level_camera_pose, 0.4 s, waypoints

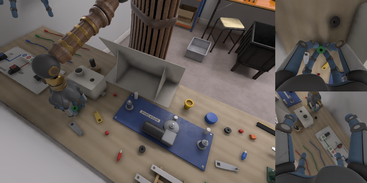R -492 307 689, 18 74 -64, -91 37 17, 195, tips 0 -110 179, 109 0 179, 0 109 179, -109 0 179. L -290 615 337, 0 100 0, -26 0 96, 26, tips 0 22 179, 23 -1 179, -1 -23 178, -23 1 179. Base. Camera 644, 3 81 59, 100 -4 0
R377577422518574436409537517195t500500500i500500500m500500500r500500500 L428654334500600500474500596026t500500500i500500500m500500500r500500500 B500500500

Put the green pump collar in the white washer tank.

L428637335500600500474500596010t500489494i483500491m501517491r516500491
